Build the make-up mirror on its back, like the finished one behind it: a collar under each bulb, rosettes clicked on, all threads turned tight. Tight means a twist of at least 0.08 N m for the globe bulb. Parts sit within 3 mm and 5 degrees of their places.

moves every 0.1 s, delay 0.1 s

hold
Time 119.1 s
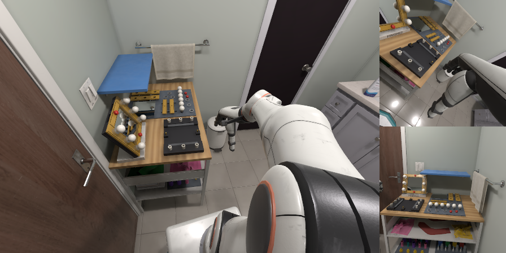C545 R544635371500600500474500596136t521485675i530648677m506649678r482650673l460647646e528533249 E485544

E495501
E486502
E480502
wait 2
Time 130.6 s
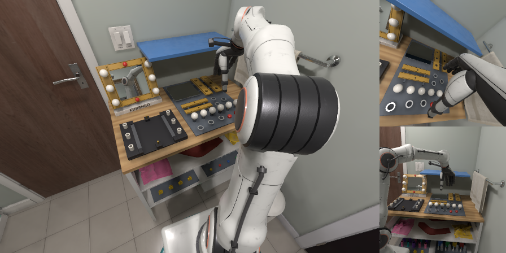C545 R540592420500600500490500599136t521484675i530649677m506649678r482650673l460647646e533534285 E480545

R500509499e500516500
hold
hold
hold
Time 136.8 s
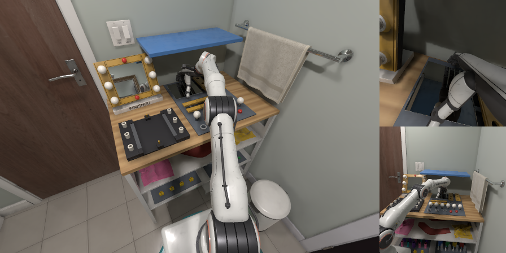C545 R490640475468594493468496595136t521453653i530679653m506680655r482680649l458672625e528583346 E480545

Rt500503502i500497503m500497503r500498503l501495505
Rt500506508i500492508m500491508r500492508l502490510
Rt500513510i500488511m500488511r500488511l501488511
Rt500512509i500487511m500488511r500488511
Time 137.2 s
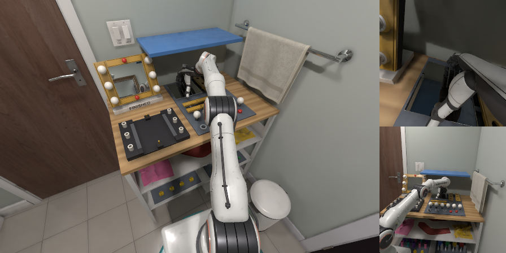C545 R490641475467594493468496595136t521459660i530672661m506672662r482673656l460661636e528583346 E480545

Rt500505505i500490508m500492507r500492507l500500499
Rt499498498i500502498m500502497r500498501l500504497
Rt499500498i500503496r500496502
Rt499503499r500497501
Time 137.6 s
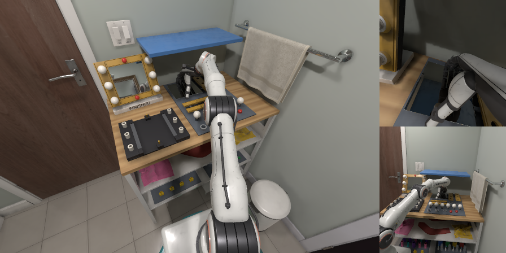C545 R490640475468594494468496595136t522460661i530666665m506668665r482669660l460662634e528582346 E480545

Rt499506504i500497501m500497501l500497502
Rt499504504i500498501m500497502
Ri500499501
Rt499502501i500500501m500499501l500500501
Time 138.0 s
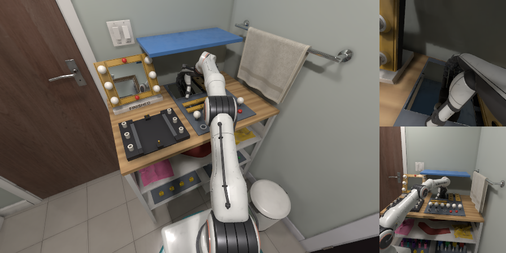C545 R490640475468594494468495595136t522463663i530665664m506668665r482669661l460660636e528582346 E480545

Rt500505503i500498502m500498502l500499501
Rt500506503i500496502m500497502l500498502
Rt499507503i500496502m500496502l500498502
Ri500497502r500496501
Rt498507503l500498501
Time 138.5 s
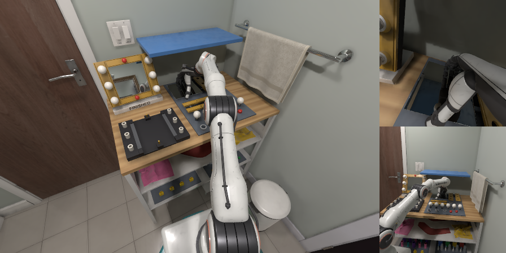C545 R490640475467594494468495595136t523465664i530663666m506667666r482669661l460659638e528582346 E480545

Ri500497502m500496502
Ri500496502
R501495496t497504502
R502490493
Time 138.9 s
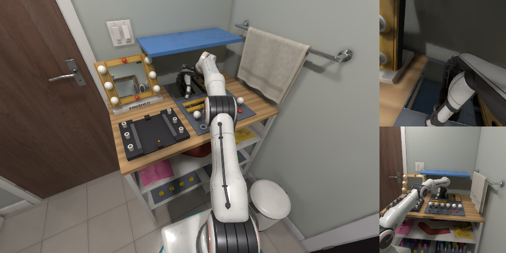C545 R490640475467594494468495595136t523467665i530664667m505668667r482670660l460658638e528582346 E480545

R502486490500501499500
R502484488500501499500
R501482482499501499500
R500481476498501499500
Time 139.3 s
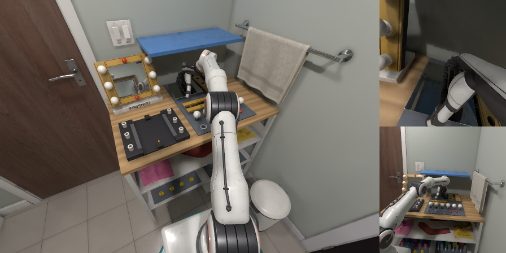C545 R490636471468594494470496595136t522467665i530663667m505667667r481670660l460657638e528572340 E480545

R498481470498500498500
R498486466497500497500t499504501i500498501m501496501r502495502
R498491463497500497500
R498494461497499498500
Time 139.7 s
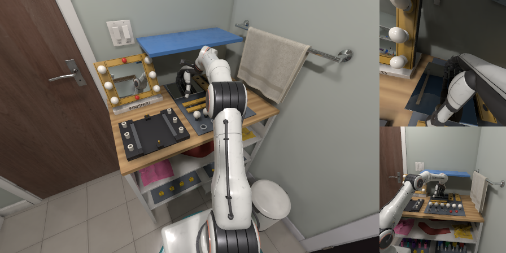C545 R490630459470595492471499596136t522467665i530663667m505667667r482670660l460657638e527561332 E480545

R497495459497499498500
R496496458497499497500t496503501l500499501
R493497457497499497500
R489496455497499498500
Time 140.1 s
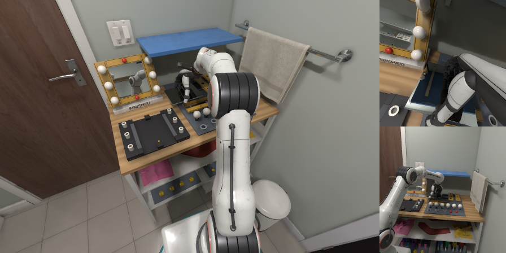C545 R489629440473596488471503596136t522467665i530663667m505668667r482670660l460657638e527546314 E480545

R483494454r501494503
R478492454
R472492453500499500500
R470492454501499500500t497502501r501493503
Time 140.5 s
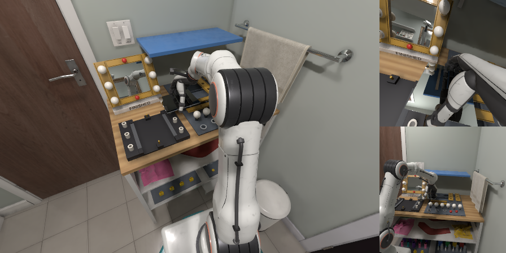C545 R482627422474596487471505595136t522467665i530663667m505668667r482670660l460657639e525539301 E480545

R471494456501499501500
R471496456501498502500
R470497455501498502500
R471498455502499502500
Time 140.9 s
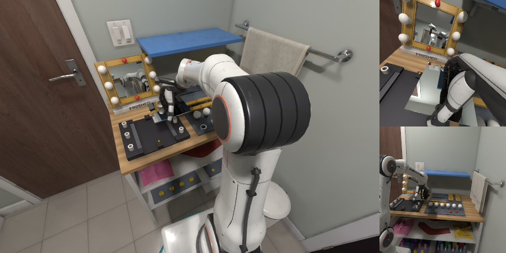C545 R469625403472596490470502595136t521467665i530663667m505667667r482669661l460657639e525534284 E480545

R474500458502499502500
R477503462501498502500
R483505471501498502500t498503500i499498500m501497500r501493503l499499501
R489506480501499501500
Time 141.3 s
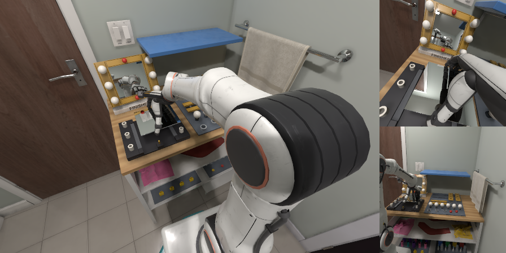C545 R456627383470595493468497595136t521467665i530663667m505667667r482669661l460657639e529532269 E480545

R493505487
R497504493500500501500
R499502497
R500501498500500500500
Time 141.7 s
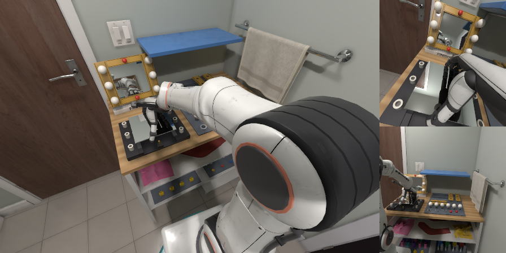C545 R453629379468595494468495595136t522467665i529664667m505668666r482669661l460657639e530532267 E480545

hold
hold
hold
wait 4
R502498501
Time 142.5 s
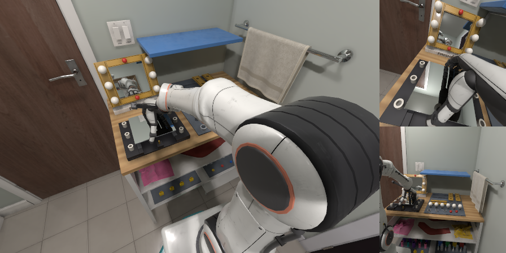C545 R453630378469595494468495595136t522467665i529664667m505668666r482669661l460657639e529532267 E480545

hold
hold
hold
R502500500502499501500
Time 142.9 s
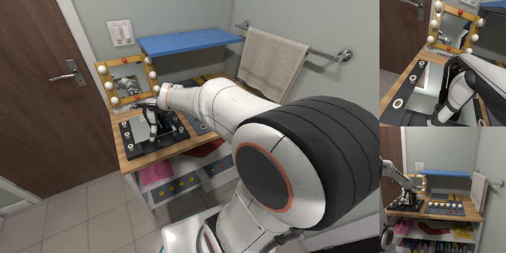C545 R453630379469595494468495595136t522467665i529664667m505668666r482669661l460657639e529532267 E480545

R502502501503499501500
R502503502504499502500
R502503502505499502500
R503503501505499502500
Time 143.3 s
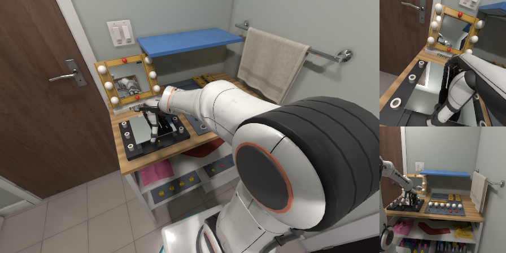C545 R453631380467594498467490594136t522467665i529664667m505668666r482669661l459657639e529532267 E480545

R503502500504499502500t496502501i500497502l501499501
R502503499
R501502500502500501500
R501501500
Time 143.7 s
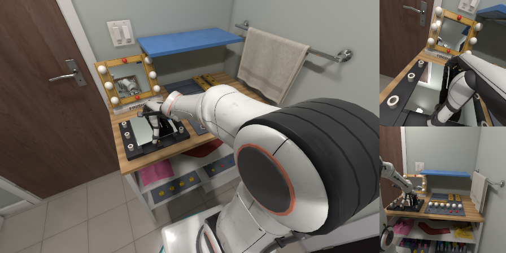C545 R453633380464593503466484593136t521467665i530663667m505668666r482669661l460657639e530532266 E480545

R502501499
R501502499
R501504500
R501504500
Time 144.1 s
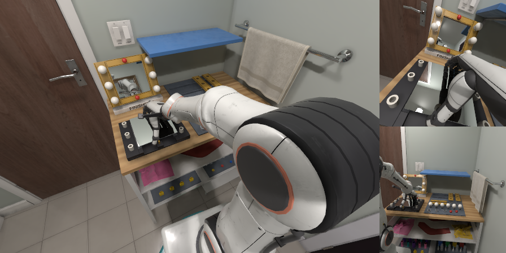C545 R454634380464593503466484593136t523467665i530663667m506667666r482669661l460656640e530532267 E480545

R501503499
R500501498
R500500497
R500499497t493503501r502493503
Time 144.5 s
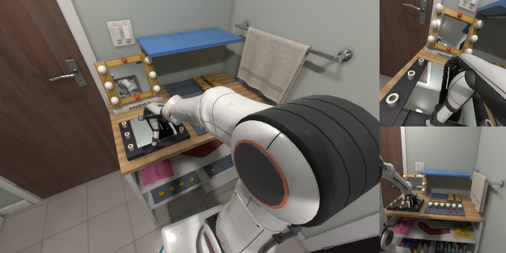C545 R453636380464593503467485593136t524467665i530663667m506667666r482669661l460656640e529532268 E480545

R500498497500499501500
R501499498499499501500
R501500499499499502500
R501500500499499501500
